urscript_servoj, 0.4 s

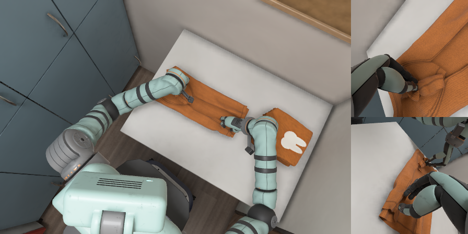R joints 51 27 -32 85 106 -101 -21, 491 -53 49, 0 0 -100, -13 99 0, 18, tips 13 25 104, 17 54 105, 3 57 105. L joints 35 23 -18 107 71 -138 96, 484 187 36, -30 -5 -95, -93 -23 30, 0, tips 11 -33 105, 16 -41 105, 3 -43 106. Torso joints 233. Base. Camera 189 -42 1146, 18 15 -97, 66 -75 0
servoj([0.8870, 0.4669, -0.5617, 1.4906, 1.8555, -1.7577, -0.3732]) # right
rq_move(198) # right
set_thumb([0.013, 0.025, 0.104]) # right
set_index([0.017, 0.054, 0.105]) # right
set_middle([0.003, 0.057, 0.105]) # right
servoj([0.6028, 0.4032, -0.3114, 1.8589, 1.2361, -2.4115, 1.6823]) # left
rq_move(255) # left
set_thumb([0.011, -0.033, 0.105]) # left
set_index([0.016, -0.041, 0.105]) # left
set_middle([0.003, -0.043, 0.106]) # left
set_torso([0.233])
set_base([0.000, 0.000, 0.0000])

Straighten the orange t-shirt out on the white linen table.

servoj([0.8316, 0.4640, -0.5684, 1.5113, 1.8170, -1.7286, -0.4041]) # right
rq_move(201) # right
set_thumb([0.013, 0.027, 0.104]) # right
set_index([0.017, 0.053, 0.105]) # right
set_middle([0.003, 0.055, 0.104]) # right
set_thumb([0.014, -0.053, 0.097]) # left
set_index([0.017, -0.032, 0.100]) # left
set_middle([0.004, -0.037, 0.103]) # left
